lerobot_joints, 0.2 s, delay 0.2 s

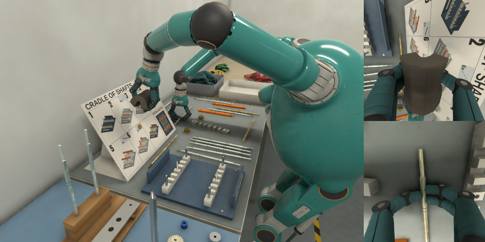R joints 115 33 -123 67 122 -52 44, 586 -107 -2, 2 -1 -100, 100 1 2, 2, tips 0 -11 128, 12 8 129, -12 9 129. L joints 133 71 -114 96 -76 63 46, 580 255 219, 27 0 -96, 96 0 27, 25, tips 0 23 146, 12 -20 147, -12 -20 147. Torso joints 437. Base. Camera 128 962 554, 35 -83 -43, -92 -39 1
{"right_j1.pos": 115.0, "right_j2.pos": 32.5, "right_j3.pos": -123.2, "right_j4.pos": 67.0, "right_j5.pos": 121.8, "right_j6.pos": -52.0, "right_j7.pos": 44.2, "right_grip.pos": 2, "right_thumb_x.pos": 0.0, "right_thumb_y.pos": -11.1, "right_thumb_z.pos": 127.8, "right_index_x.pos": 11.5, "right_index_y.pos": 8.4, "right_index_z.pos": 129.4, "right_middle_x.pos": -11.5, "right_middle_y.pos": 8.5, "right_middle_z.pos": 129.3, "left_j1.pos": 132.9, "left_j2.pos": 71.1, "left_j3.pos": -114.2, "left_j4.pos": 95.9, "left_j5.pos": -75.6, "left_j6.pos": 62.7, "left_j7.pos": 45.8, "left_grip.pos": 20, "left_thumb_x.pos": 0.0, "left_thumb_y.pos": 22.5, "left_thumb_z.pos": 145.7, "left_index_x.pos": 11.5, "left_index_y.pos": -19.8, "left_index_z.pos": 146.5, "left_middle_x.pos": -11.5, "left_middle_y.pos": -19.7, "left_middle_z.pos": 146.6, "t1.pos": 437.0, "forward.pos": 0.0, "left.pos": 0.0, "turn_left.pos": 0.0}

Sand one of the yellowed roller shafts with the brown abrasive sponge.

{"right_j1.pos": 117.2, "right_j2.pos": 33.1, "right_j3.pos": -124.4, "right_j4.pos": 68.6, "right_j5.pos": 123.3, "right_j6.pos": -52.1, "right_j7.pos": 44.1, "right_grip.pos": 0, "right_thumb_x.pos": 0.0, "right_thumb_y.pos": 4.6, "right_thumb_z.pos": 116.5, "right_index_x.pos": 11.5, "right_index_y.pos": -5.6, "right_index_z.pos": 121.1, "right_middle_x.pos": -11.5, "right_middle_y.pos": -6.2, "right_middle_z.pos": 121.2, "left_j1.pos": 133.1, "left_j2.pos": 71.3, "left_j3.pos": -114.1, "left_j4.pos": 96.0, "left_j5.pos": -75.6, "left_j6.pos": 62.8, "left_j7.pos": 45.9, "left_grip.pos": 17, "left_thumb_x.pos": 0.0, "left_thumb_y.pos": 19.5, "left_thumb_z.pos": 145.7, "left_index_x.pos": 11.5, "left_index_y.pos": -18.3, "left_index_z.pos": 146.3, "left_middle_x.pos": -11.5, "left_middle_y.pos": -17.8, "left_middle_z.pos": 146.1, "t1.pos": 436.5, "forward.pos": 0.0, "left.pos": 0.1, "turn_left.pos": 0.0}
